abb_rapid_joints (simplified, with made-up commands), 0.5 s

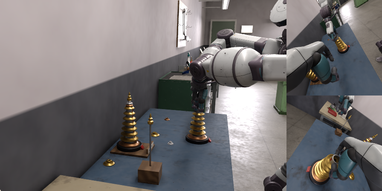R joints 129 44 -128 124 78 -23 9, 547 -30 177, 1 4 -100, 29 96 4, 19, tips 24 31 133, 26 85 135, 9 55 79. L joints 119 81 -101 124 112 -54 -41, 526 287 271, 0 -3 -100, -27 96 -3, 14, tips 24 -34 133, 26 -82 134, 9 -54 92. Torso joints 480. Base. Camera 452 1531 603, 26 -94 -21, -96 -27 1
T_ROB_R: MoveAbsJ [128.8,44.4,-127.5,124.2,78.3,-23.2,9.5], v10, fine, tool0;
T_ROB_R: g_MoveTo 19.2;
T_ROB_R: Set_thumb [23.9,30.8,132.9];
T_ROB_R: Set_index [25.8,85.3,134.9];
T_ROB_R: Set_middle [8.7,55.5,79.2];
T_ROB_L: MoveAbsJ [118.7,81.4,-101.1,123.8,111.8,-53.6,-40.5], v10, fine, tool0;
T_ROB_L: g_MoveTo 14.0;
T_ROB_L: Set_thumb [24.2,-33.9,132.5];
T_ROB_L: Set_index [25.8,-82.1,134.1];
T_ROB_L: Set_middle [8.6,-54.3,91.6];
Set_torso [480.4];
Set_base [0.0,0.0,0.0];

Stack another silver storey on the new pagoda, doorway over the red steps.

T_ROB_R: MoveAbsJ [128.5,44.5,-127.3,124.3,78.1,-23.3,9.5], v10, fine, tool0;
T_ROB_R: g_MoveTo 27.1;
T_ROB_R: Set_thumb [23.9,25.7,132.9];
T_ROB_R: Set_index [24.4,89.6,133.9];
T_ROB_R: Set_middle [8.8,55.6,79.2];
T_ROB_L: MoveAbsJ [114.0,64.2,-104.2,114.8,105.6,-43.5,-33.6], v300, fine, tool0;
T_ROB_L: g_MoveTo 14.6;
T_ROB_L: Set_thumb [24.3,-32.8,133.7];
T_ROB_L: Set_index [25.8,-82.9,135.5];
T_ROB_L: Set_middle [8.6,-54.2,93.3];
Set_base [0.1,0.1,0.0];
